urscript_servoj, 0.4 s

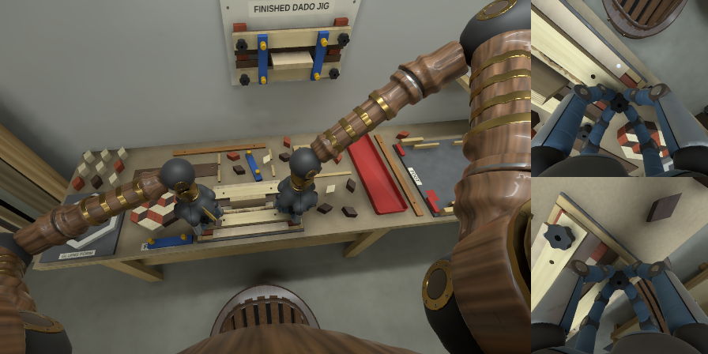R joints 34 103 -133 134 67 -51 -73, 437 -153 50, 0 0 -100, -100 7 0, 28, tips 0 -24 177, 24 0 178, 0 23 178, -24 0 178. L joints 62 59 -108 134 55 -99 71, 440 167 51, 0 0 -100, -100 5 0, 28, tips 0 24 178, 24 0 178, 0 -24 178, -24 1 178. Torso joints 445. Base. Camera 107 -9 787, 55 -7 -83, -13 -99 0
servoj([0.5959, 1.8012, -2.3145, 2.3390, 1.1747, -0.8850, -1.2738]) # right
rq_move(218) # right
set_thumb([0.000, -0.024, 0.177]) # right
set_index([0.024, 0.000, 0.178]) # right
set_middle([0.000, 0.023, 0.178]) # right
set_ring([-0.024, 0.000, 0.178]) # right
servoj([1.0788, 1.0291, -1.8914, 2.3400, 0.9665, -1.7357, 1.2457]) # left
rq_move(218) # left
set_thumb([0.000, 0.024, 0.178]) # left
set_index([0.024, 0.000, 0.178]) # left
set_middle([0.000, -0.024, 0.178]) # left
set_ring([-0.024, 0.001, 0.178]) # left
set_torso([0.445])
set_base([0.000, 0.000, 0.0000])

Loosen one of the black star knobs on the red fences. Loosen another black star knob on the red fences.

servoj([0.4719, 1.9170, -2.4339, 2.3373, 1.1774, -0.7213, -2.0331]) # right
rq_move(238) # right
set_thumb([0.000, -0.013, 0.171]) # right
set_index([0.007, -0.002, 0.169]) # right
set_middle([0.000, 0.006, 0.168]) # right
set_ring([-0.007, 0.000, 0.169]) # right
servoj([1.1544, 0.8146, -1.8230, 2.3380, 0.8465, -1.9260, 1.9492]) # left
rq_move(238) # left
set_thumb([0.000, 0.011, 0.171]) # left
set_index([0.006, 0.000, 0.169]) # left
set_middle([-0.001, -0.006, 0.168]) # left
set_ring([-0.007, 0.001, 0.169]) # left
set_base([0.000, 0.000, -0.0003])
